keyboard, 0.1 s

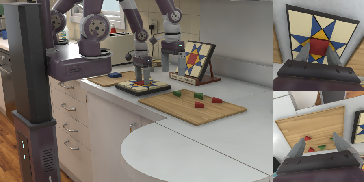R 138 347 1514, 0 100 -1, -55 1 84, 94. L 14 456 1792, 1 100 0, -55 0 84, 57. Base. Camera 499, -1 27 96, 100 4 0

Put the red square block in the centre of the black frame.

L> z15
